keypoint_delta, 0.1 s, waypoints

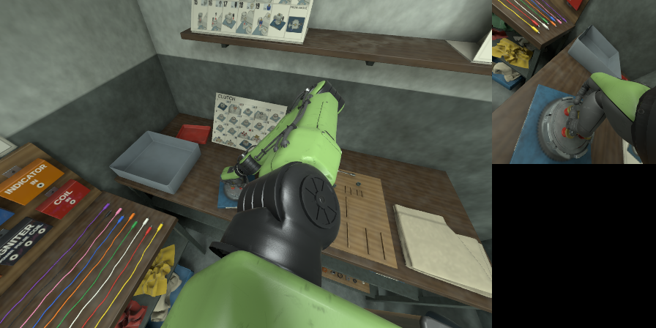R -64 673 397, 10 99 4, -95 8 31, 5, tips 18 32 106, 18 61 107, 6 44 74, -10 40 66. Base. Head -66 52. Camera 766, 0 79 61, 100 0 0

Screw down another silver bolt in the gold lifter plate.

R501499501495501500505500497t500504500i500493500m500500500r500500500 B500500500 E502500
